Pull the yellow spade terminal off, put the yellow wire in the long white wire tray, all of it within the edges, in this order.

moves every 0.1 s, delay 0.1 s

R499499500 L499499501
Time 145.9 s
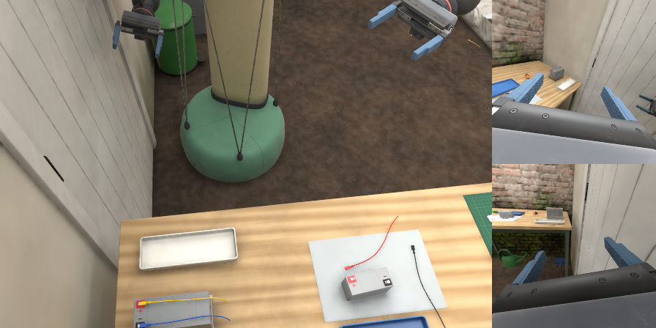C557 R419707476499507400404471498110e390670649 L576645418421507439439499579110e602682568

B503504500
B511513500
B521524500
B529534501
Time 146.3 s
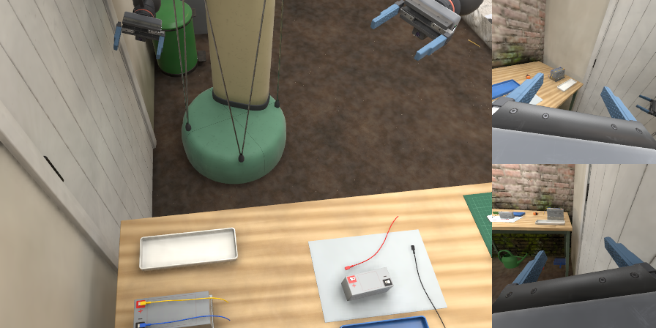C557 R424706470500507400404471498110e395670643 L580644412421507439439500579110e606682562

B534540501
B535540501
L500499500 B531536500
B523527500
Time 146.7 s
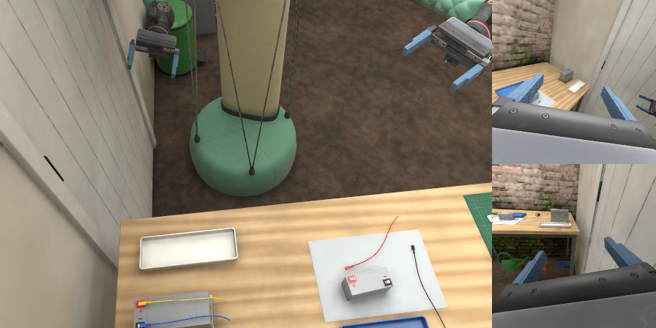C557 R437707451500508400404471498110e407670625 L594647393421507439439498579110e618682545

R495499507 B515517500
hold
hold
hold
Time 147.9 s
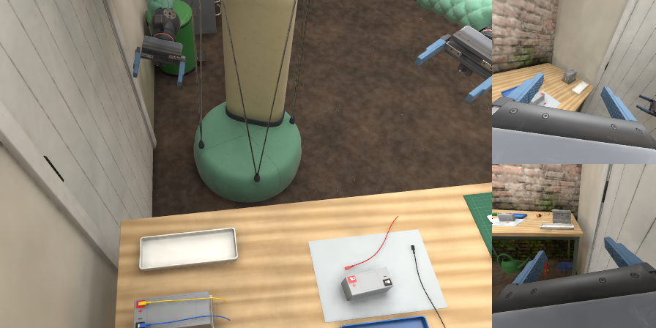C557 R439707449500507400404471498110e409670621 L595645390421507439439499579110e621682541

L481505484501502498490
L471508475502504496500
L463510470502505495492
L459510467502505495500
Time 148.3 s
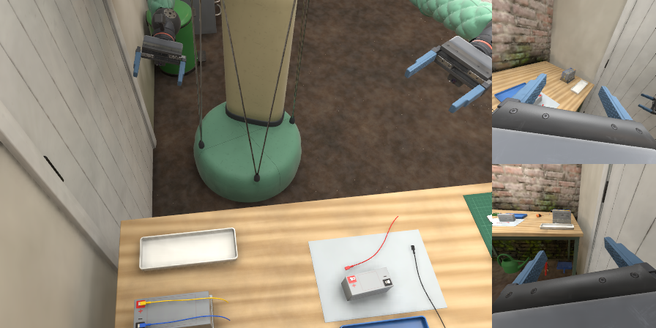C557 R439707448500507400404471498110e410670621 L582649379418512444444501583093e625682530

L458510467502504495494e505504459
L459510468502504495500
L459510469502504495493
L459510469502505495500
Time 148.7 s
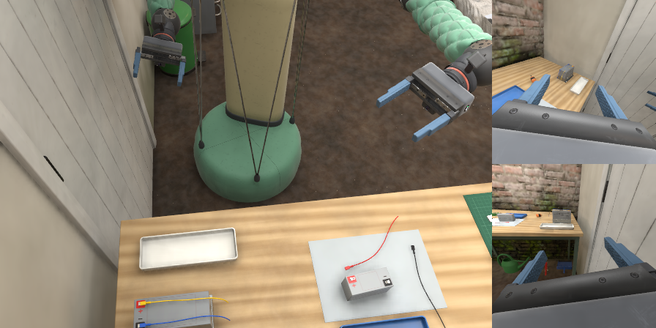C557 R439707448500507400404471498110e409670621 L566653366416519450449502586080e627684512

L461510469502505495494
L460511468501505495500
L460511470501504495493
L459510470502504495500e488502453
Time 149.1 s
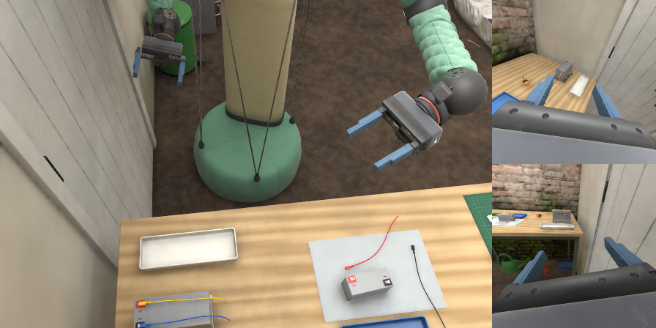C557 R439707448500507400404471498110e409670621 L550659352414526456455503589067e625684492

L459510470502505495494
L459511470502505495500
L460511471502504495493
L460511471502504495500
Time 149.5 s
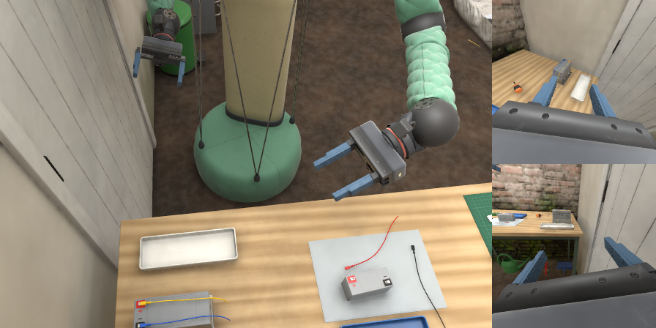C557 R439707448500507400404471498110e409670621 L532664339413533463462503593054e619684473

L459512471502505495494
L460512471502505495500
L459512472501504495493
L460512473501504495500
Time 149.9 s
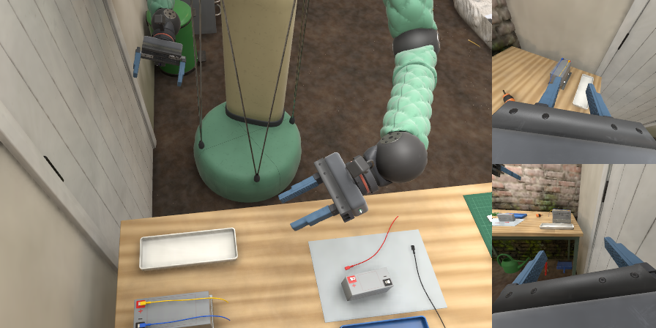C557 R439707448500507400404471498110e409670621 L515670326413540471469503595041e608682454

L459513473502505495494
L460514473502504495500
L458514474502504495496
L458515474501505495500
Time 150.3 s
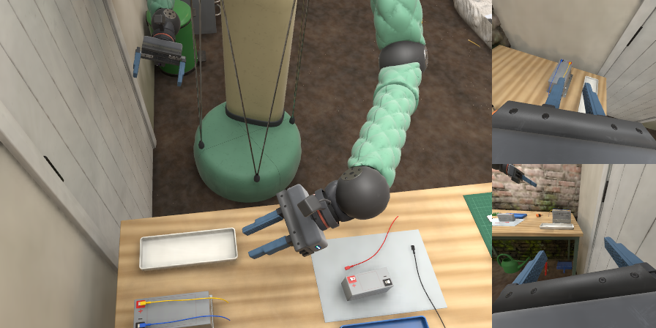C557 R439707448500507400404471498110e409670621 L497677314414547478476502597031e595679438

L459516475501505495500
L458517477502504495500
L459518479502504495500
L457520481501504495500
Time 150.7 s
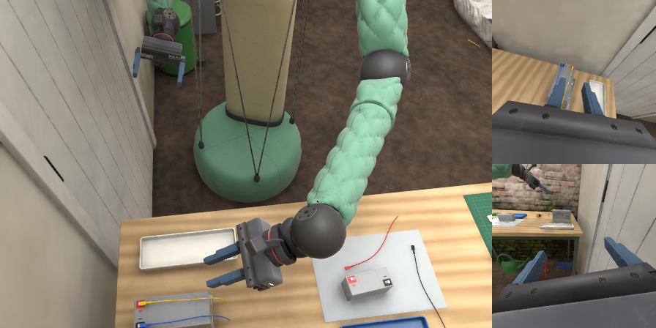C557 R439707448500507400404471498110e409669621 L479685304416553486484501599031e579674424

L459521484501504495500
L467519489
L477514494500501499500
L488507499500500499500
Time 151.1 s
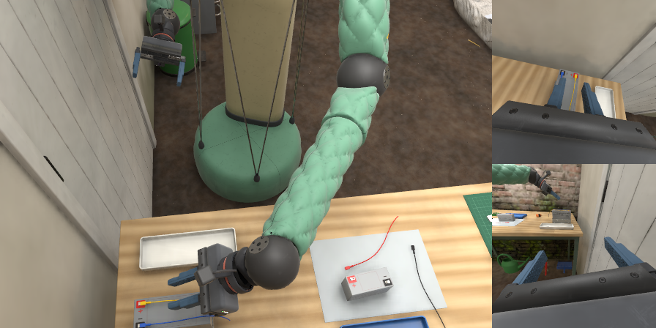C557 R438707448500507400404471498110e409669621 L464694298418557490488500599031e566670417

hold
L501498501
hold
hold
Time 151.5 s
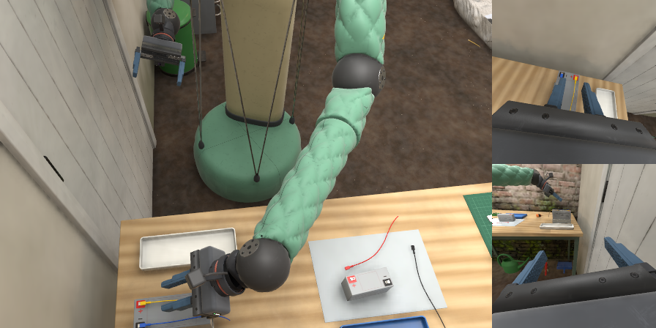C557 R438707448500507400404471498110e408669621 L463695298419557490488500599031e565670416

hold
L501498501
L501497502
hold
hold
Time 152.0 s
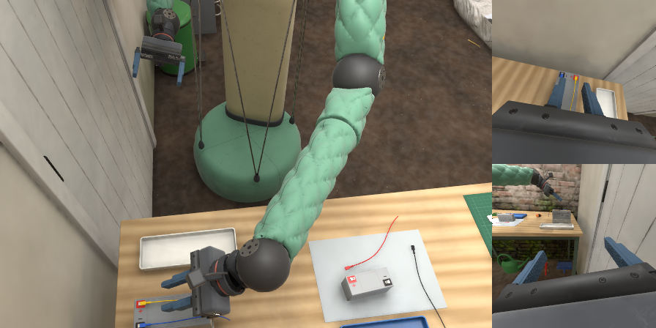C557 R438707448500507400404471498110e409669621 L463694298419557490488500599031e565670417

hold
L488512502500500500492
L475524503
L470528504500500501500
L475523502
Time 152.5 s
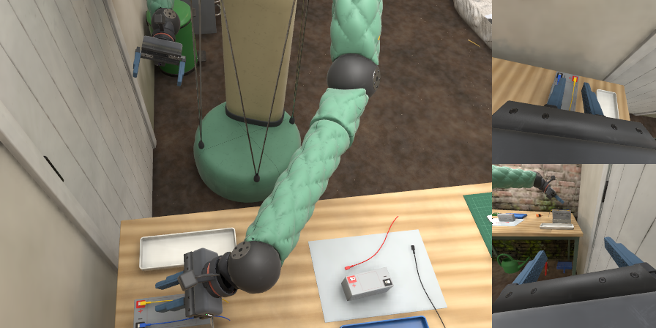C557 R439707448500507400404471498110e409669621 L457701299418557490488500599023e558670417

L480519502
L487512501
L494507501
L497503501
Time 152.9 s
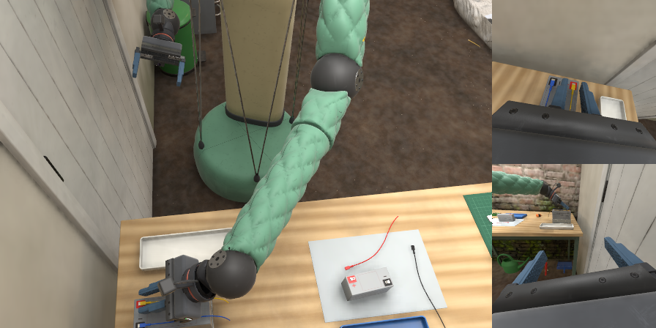C557 R438707448500507400404471498110e408669621 L449709299418556490488500599023e552670417

L499500500
hold
hold
L501498501500500500476
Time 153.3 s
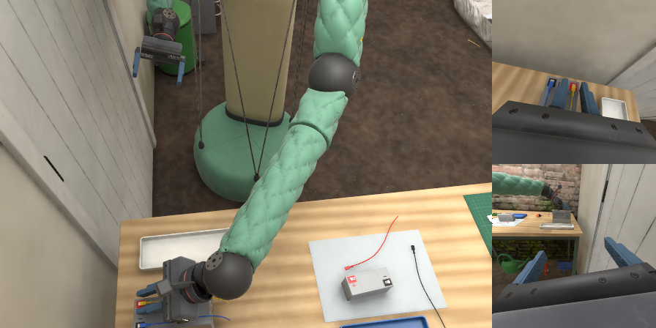C557 R438707448500507400404471498110e409669621 L448710299418557490488500599023e551670417

hold
hold
hold
hold
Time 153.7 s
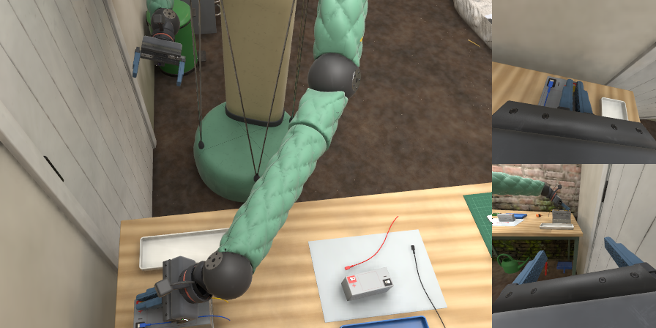C557 R438707448500507400404471498110e409669621 L448710299418557490488500599006e551670417

hold
L501498501500499500500
L503499501500494500500
L505499501500490500500
L506499501500497500500
L506499501501508500500
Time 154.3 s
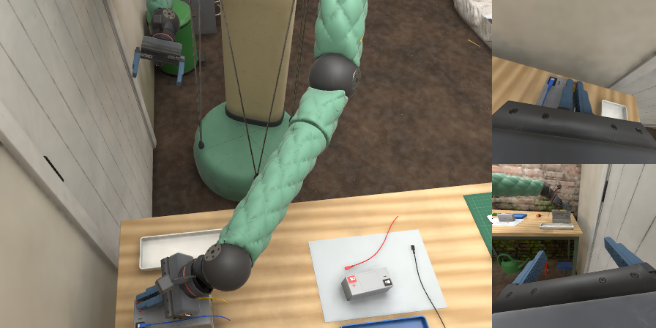C557 R438707448500507400404471498110e409669621 L448710299419556484480500598006e552673419

L506499502501514499500
L506499502500513499500
L506499502500503499500
L506499501500492499500
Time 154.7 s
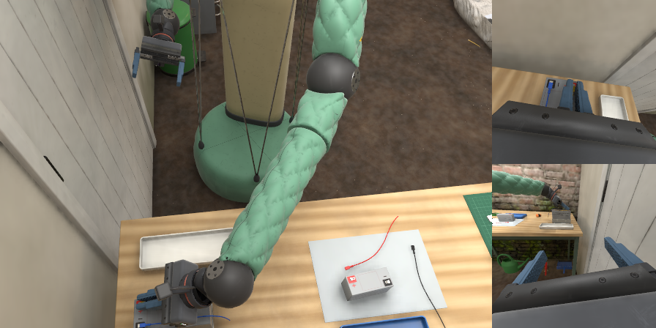C557 R438707448500507400404471498110e409669621 L448710299417556496495499600006e550668414

L507499501500486499500e510511513
L507499501500487499500
L507499501500497500500
L507499502501509500500
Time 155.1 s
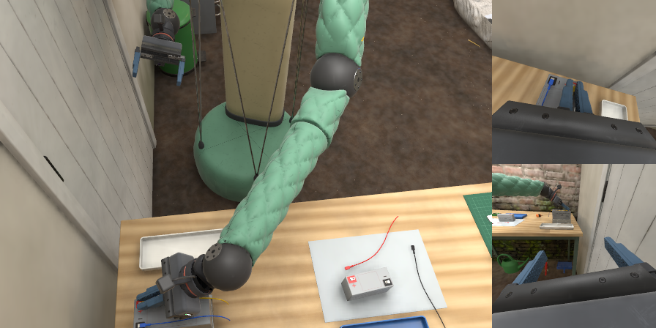C557 R438707449500507400404471498110e409669621 L448710299419556484481500598006e553672419

L507499502501514499500
L507499502500513498500
L507499502500503499500
L508499501500491499500
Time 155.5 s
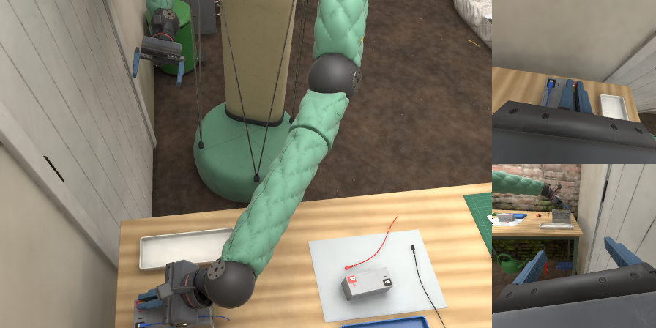C557 R438707448500507400404471498110e408669621 L448710299417556494493500600006e551668414

L508499501500485499500
L508499501500487499500
L506499501500498500500
L503499501500508500500
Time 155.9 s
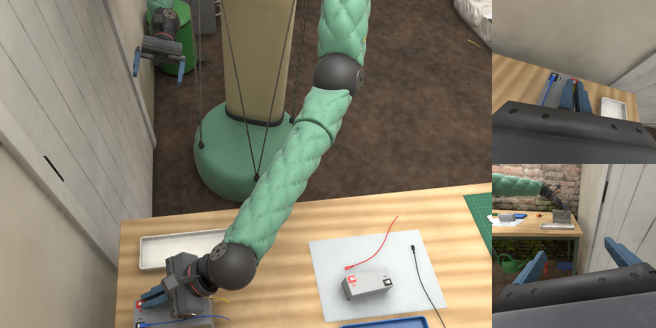C557 R439707449500507400404471498110e409669621 L451710299419556484481500598006e555672419

L503499500500508500500
L505498501
L508496503
L509494504
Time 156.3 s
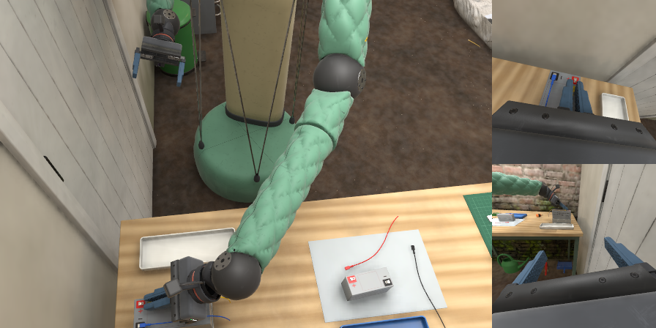C557 R438707448500507400404471498110e408669621 L452710299418557490488500599006e555671417

L507495503
hold
hold
hold
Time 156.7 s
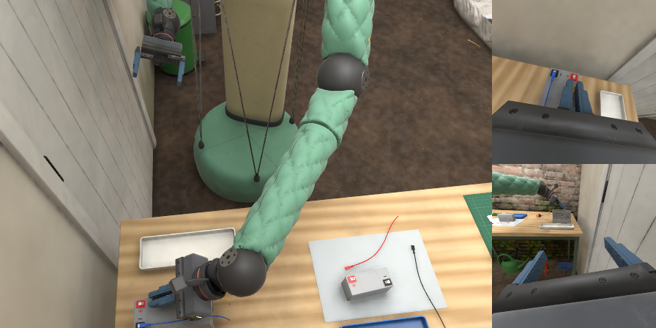C557 R438707448500507400404471498110e408669621 L454709300418556490488500599006e556671418

L505489501
L512477503500500499500e514497497
L520467507e523497498
L525463510500500499500
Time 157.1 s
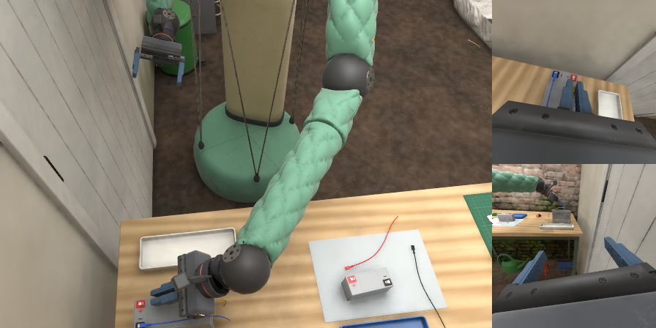C557 R438707448500507400404471498110e408669621 L460699301419558489487500599006e563671418

L527465515
L527469521501501499500
L526474528
L521480534
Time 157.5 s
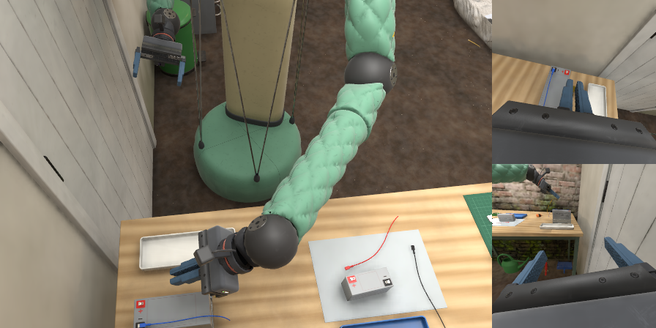C557 R439707448500507400404471498110e408669621 L469688309420559490487500599006e576673423

L515488542500501500500
L508494545500501499500
L502504545
L498511542
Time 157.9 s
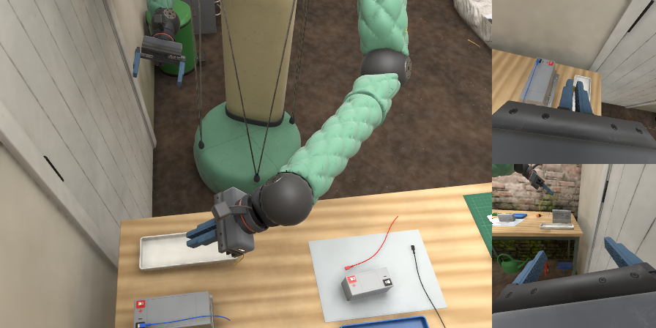C557 R439707448500507400404471498110e408669621 L474686327421560490488500599006e587679434

L497514533501500499500
L498512521
L499507510
hold
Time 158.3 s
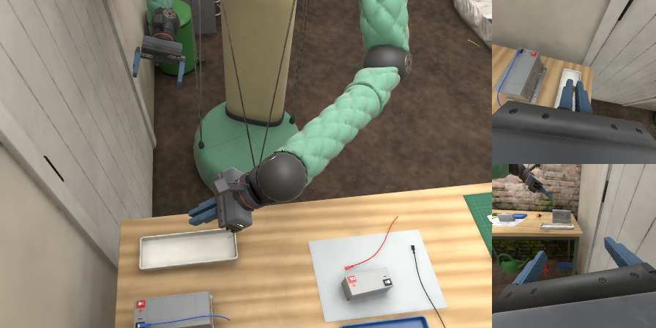C557 R438707448500507400404471498110e409669621 L473691337421561491488499599006e589683442

L500499501
hold
hold
hold
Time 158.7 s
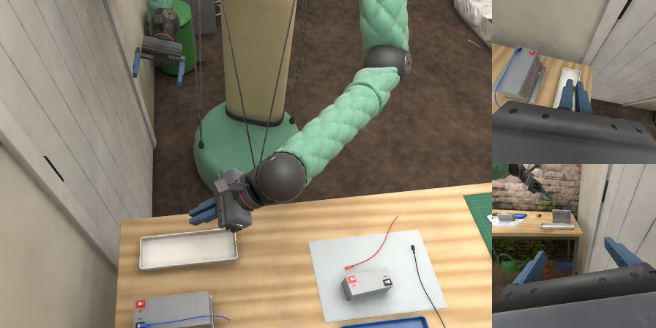C557 R439707448500507400404471498110e409669621 L473691337421561491488499599006e589683442

hold
L500498501
hold
hold
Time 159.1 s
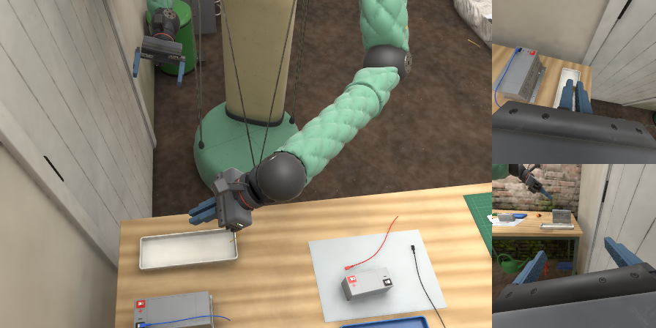C557 R439707448500507400404471498110e409669621 L473691337421561491488499599006e589683442

hold
hold
hold
hold
L498509501499500500500e499500499
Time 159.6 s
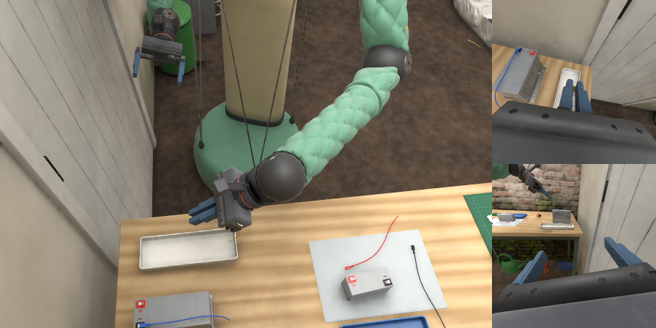C557 R439707448500507400404471498110e409669621 L473691337421561491488499599006e589683442

L493519501
L482521500
L471519498499501500500
L464520496
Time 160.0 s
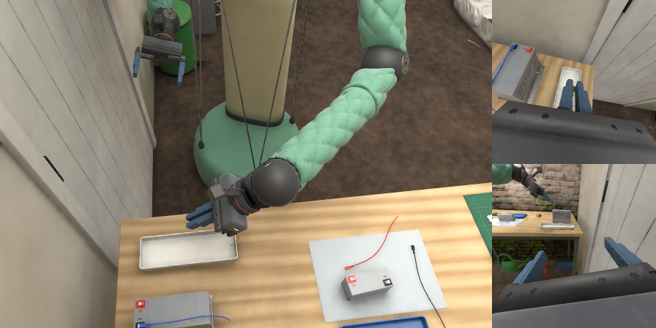C557 R439707448500507400404471498110e409669621 L468699336421561491488500599006e584684441

L463524496500500500500
L464530498
L468533497
L472537498
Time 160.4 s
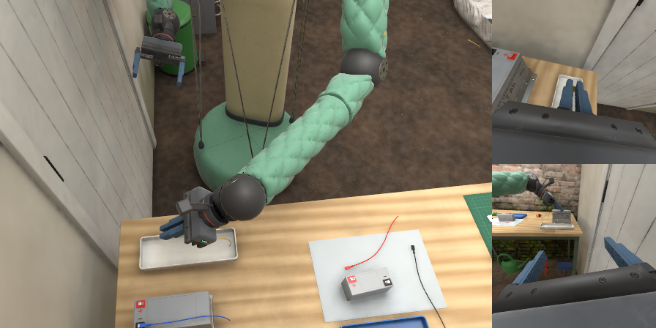C557 R438707448500507400404471498110e409669621 L452711334421561491489500599006e570686440

L477537498
L482535499
L486530499
L491524500
